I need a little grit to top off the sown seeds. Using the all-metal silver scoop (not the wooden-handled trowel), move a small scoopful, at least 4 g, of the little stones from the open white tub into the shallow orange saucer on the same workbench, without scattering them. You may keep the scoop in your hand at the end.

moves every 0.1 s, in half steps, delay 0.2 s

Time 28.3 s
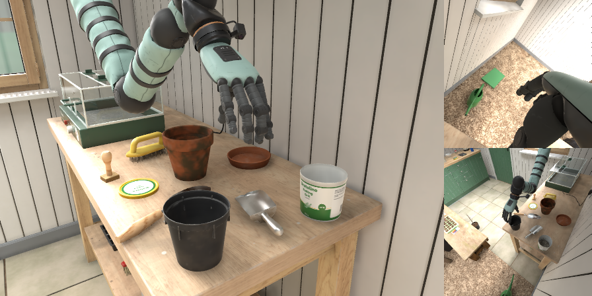C521 R504542386500600500554500416096t515488623i526605624m505606625r484606622l460602603e442541454

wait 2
Rr501490501l500498501
Rr504458494l505476507
Rr505436467l511447495
Rr504447447l512439467
Rr501476456l508460453
Rr500496477l502488464
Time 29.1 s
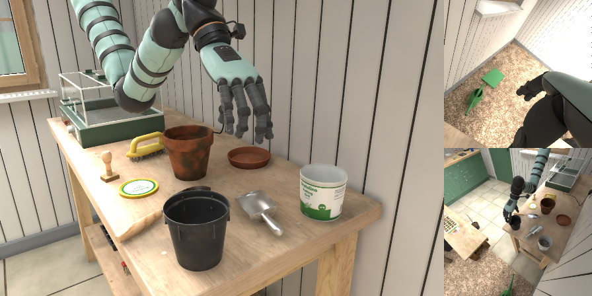C521 R504542386500600500554500416096t515488623i526605624m505606625r488564615l466577610e442541454

Rr500499493l499501484
Rr500500495l500501494
R500496500
R500484500e500484500
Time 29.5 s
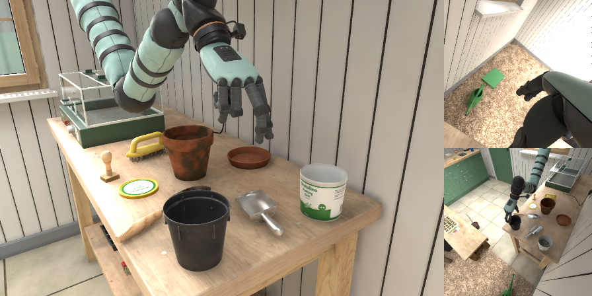C521 R504542386500600500554500416096t515488623i526605624m505606625r489539570l473537563e442541454

R500468500l500500499e500466500
R500454500e500456500
R500448500e503454497
R500452500e502456498
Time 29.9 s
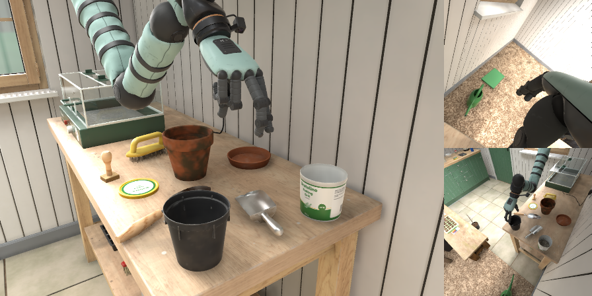C521 R504538386500600500554500416096t515488623i526605624m505606625r489540567l473537560e442537454

R500458500e500458500
R500460500e500458500
R500458500e500458500
R500458500e500458500
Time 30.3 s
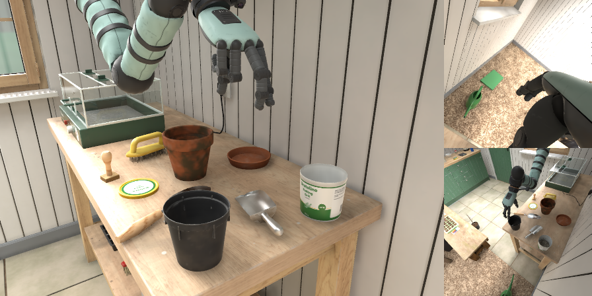C521 R504527387500600500554500416096t515488623i526605624m505606625r489540566l473538560e443527454

R500462500e500460500
R500472500e497464503
R500486500e495478503
hold
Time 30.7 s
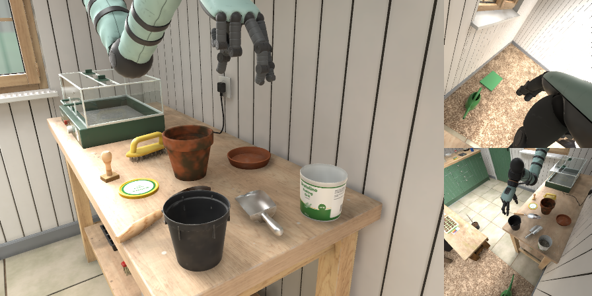C521 R504518386500600500554500416096t515488623i526605624m505606625r489540566l473538560e443518454

hold
hold
hold
hold
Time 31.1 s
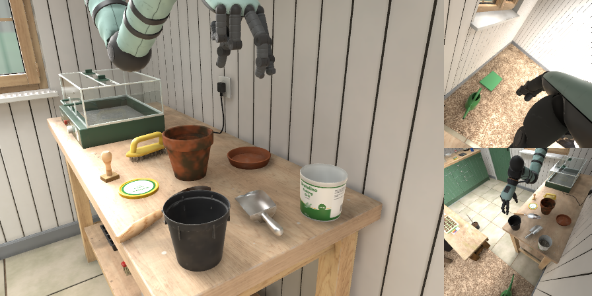C521 R504516386500600500554500416096t515488623i526605624m505606625r489540566l473538560e442515454

B504497500
B511492500
B521485500
B530478500
B538472500
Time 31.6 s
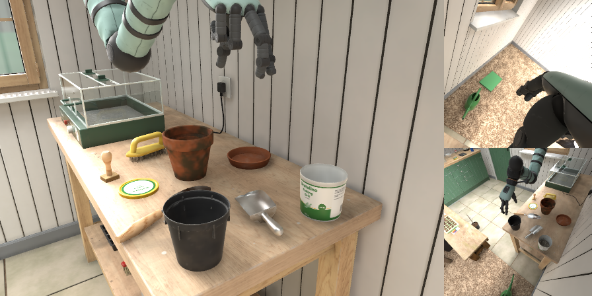C521 R504516384500600500554500416096t515488623i526605624m505606625r489540566l473538560e442515452

B544468501
B549465501
B551463500
B552462500
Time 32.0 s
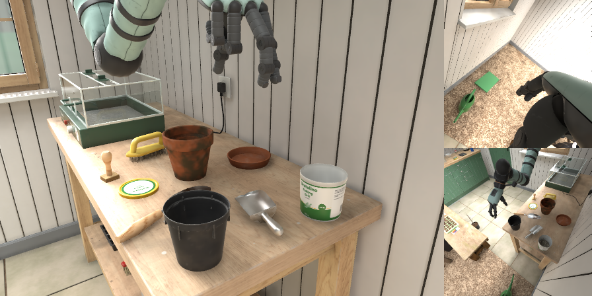C521 R502516364500600500554500416096t515488623i526605624m505606625r489540566l473538560e441515432

B551462501
B548465501
B544468500
B538472500
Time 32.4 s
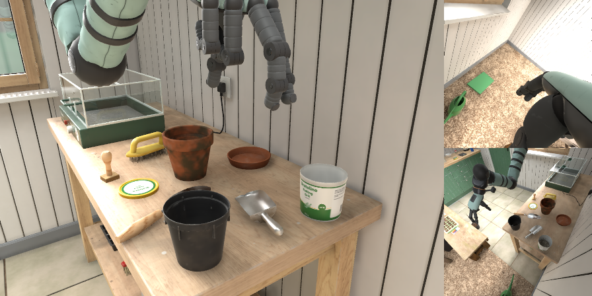C521 R501516336500600500554500416096t515488623i526605624m505606625r489540566l473538560e439515404

B531477500
B522484500
B513491500
hold
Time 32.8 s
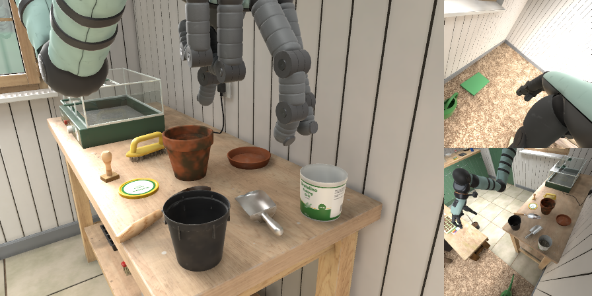C521 R500516315500600500554500416096t515488623i526605624m505606625r489540566l473538560e438515382

hold
hold
hold
hold
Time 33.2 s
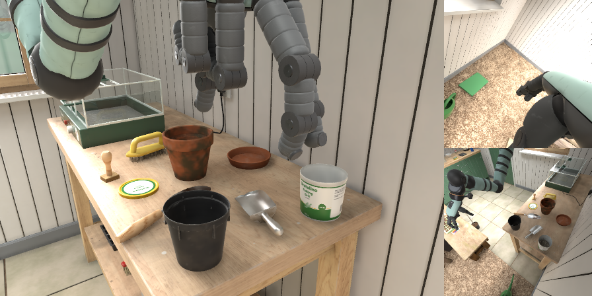C521 R500516311500600500555500416096t515488623i526605624m505606625r489540566l473538560e438515378

R518512522494488501500t500502501i500498501m500498500
R536524549487474501500t500506501i499495501m500494500
R549540574483464502500t500509501i499491501m500491500
R553550585481458502500t500510501i499490500m500489500
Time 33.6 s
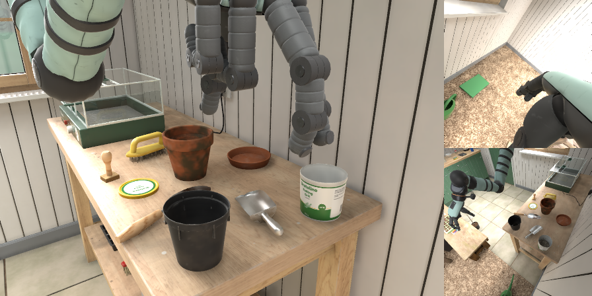C521 R503518314500600497560498420096t515489623i526604625m505605625r489540566l473538560e438516380

R553562592483456502500t500510500i499490500m500489500
R551566591487458501500t500511500i499490500m500489500
R550570589492460500500t500511500i499490500m500489500
R548574590496460501500t500511500i499489500m500489500
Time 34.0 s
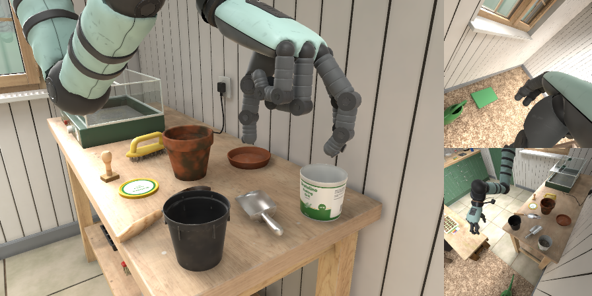C521 R514529332501599483582490444076t515501624i525592626m505592625r489540566l473538560e436524391

R542578587500460502500t500511500i499489500m500489500
R541580583502460502500t500511500i499489500m500489500
R540584579505462505500t500509500i500495500m500495500
R541588575508464508500t500502500i500495500m500495500
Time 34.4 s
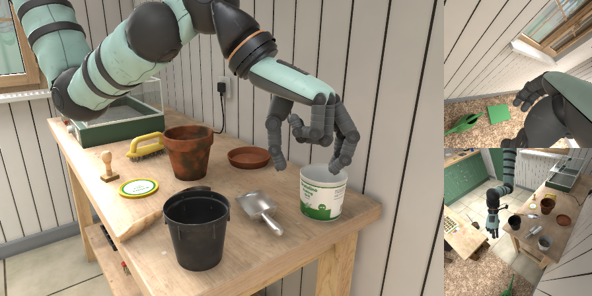C521 R524545351505598481595490471049t515514624i523578626m505579625r489540566l473538560e432530400

R543590567514464511500t500503500m500497500
R541590562519464515500i500497499r500500499
R536578551521470515500t501512497i499493498m500494498r500500497l500500498
R525568543523476517500t500501500i500500499m500499500r500500499l500499500
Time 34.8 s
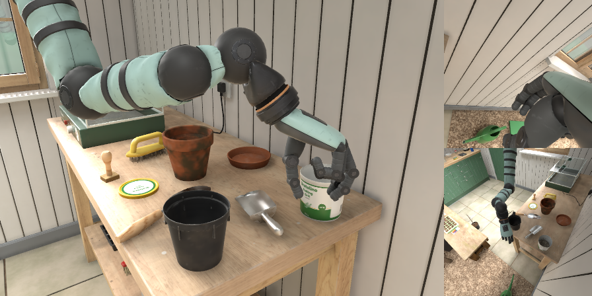C521 R533565368501599490600499499037t515520625i523572626m505572625r489540566l473538560e435530403

R520560541525478518500i500501500m500501500r500500501l500500501
R508546545527480516500i500503501l500500501
R498536547528482514500
R492534547528486512500
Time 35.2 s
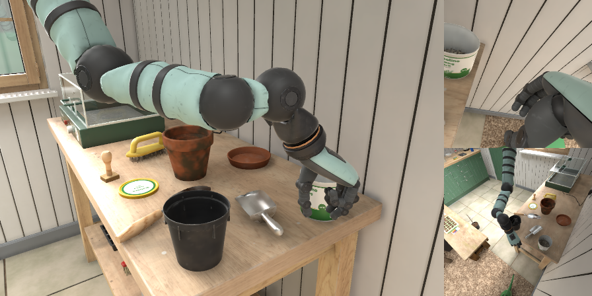C521 R538580379489599507598510519032t515523624i523571625m505571625r489540566l473537560e447521396

R477540565536488506500
R464548580542492497500
R460548569539500490500
R468538550531506488500
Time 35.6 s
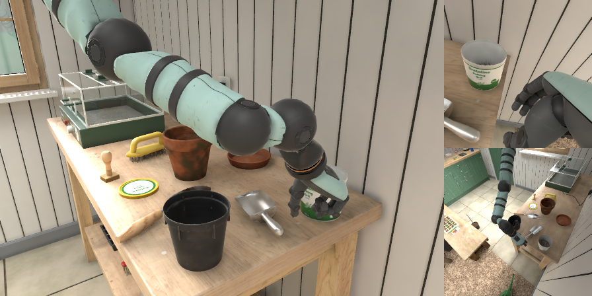C521 R534588393481594529594509532034t515522625i523571625m505572625r489540566l473537560e455510390

R480522524518506492500
hold
R500500500
hold
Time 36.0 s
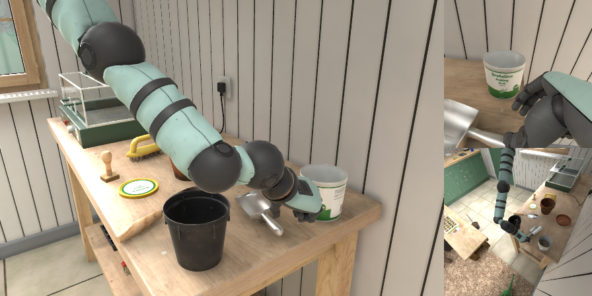C521 R529595403488587547595497530034t515522625i523571625m505572625r489540566l473537560e453511388

hold
R487504512
R474510523
R466522533500498502500
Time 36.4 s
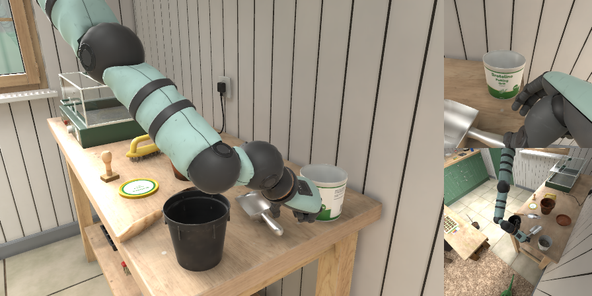C521 R529595403488587547595497530034t515522625i523571625m505572625r489540566l473537560e453512388

R472526533500498502500
R477532532
R482534527
R492526519
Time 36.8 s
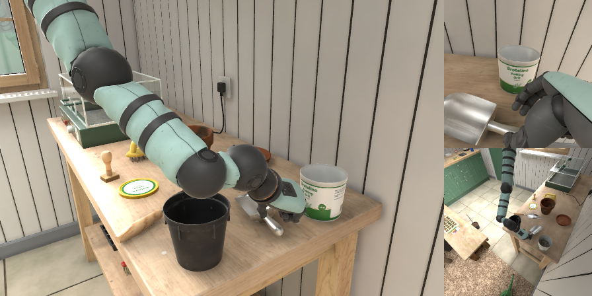C521 R522600410487587547595498531034t515522625i523571625m505572625r489540566l473537560e445521395

R495520511
R497512505
hold
hold
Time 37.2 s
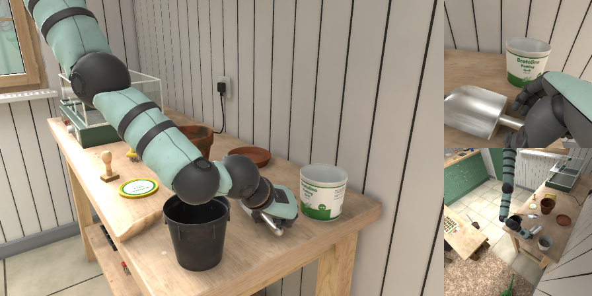C521 R520605414487587547595498531034t515522625i523571625m505572625r489540566l473537560e443524398

hold
R502506502t500505500i500497500m500497500
R502510502t500506500i500496500m500496500
R502506502t500506500i500496500m500496500
R500502500t500505500i500496500m500496500
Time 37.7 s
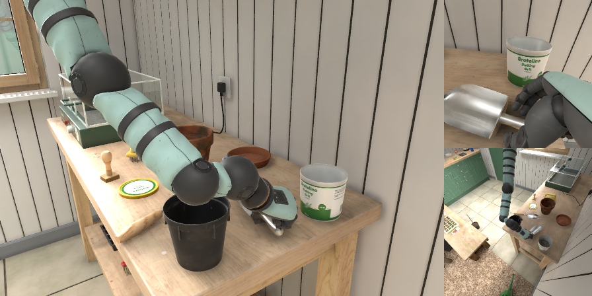C521 R520606414487587547595498531033t515523625i523571625m505571625r489540566l473537560e443523398

Rt500505500i500496500m500496500
Ri500496500m500496500
Rt500504500i500496500m500495500
Rt500504500i500496500m500495500
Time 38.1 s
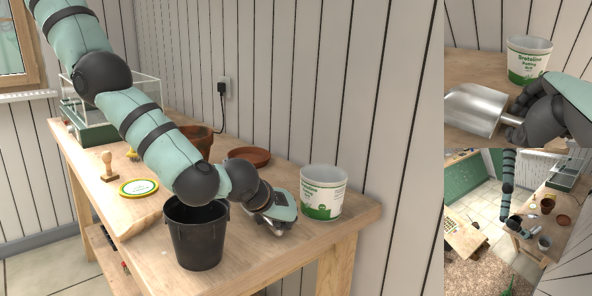C521 R520607414487587547595498531021t515530625i522565625m505566625r489540566l473537560e444523398

Rt500505500i500496500m500495500
Rt499500500m500495500
Rt500506498i500498499m500498499
Rt501516495i500494498m500495497r500500497l500500498
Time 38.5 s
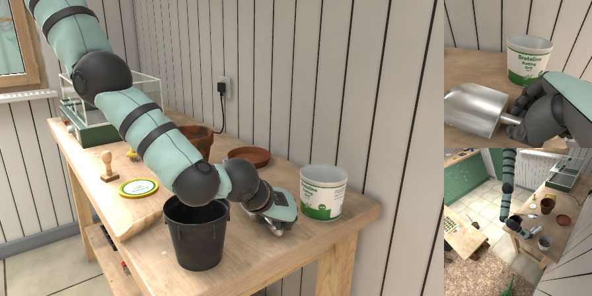C521 R520607414487587547595498531013t515533625i522561625m505561625r489540566l473537560e444523398

Rt503526490i499490496m500491495
Rt503526489i499488495m500489494r500500497l500500497
R502490500i499486495m500488494r500500497
R502480498t503524490r500500497l500500498
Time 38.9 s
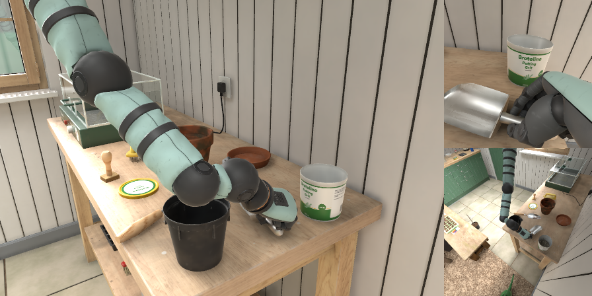C521 R520607414487587547595498531010t515535624i522561625m505560625r489540564l473537558e444523398

R502466498498502500500r500500497l500500498
R505452497496502499500r500500497l500500498
R509436496494504499500
R517422489491506496500r500501497l500501498
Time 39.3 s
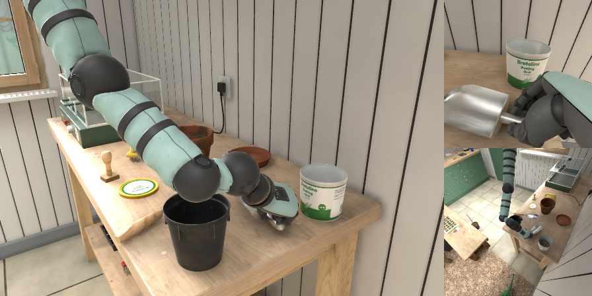C521 R521602414487588546595498530009t515536624i522561625m505560625r489540561l473537556e441525399

R519416488487508495500
R526412485483510494500
R530414484479512491500r500501499l500501498
R534416483477514491500
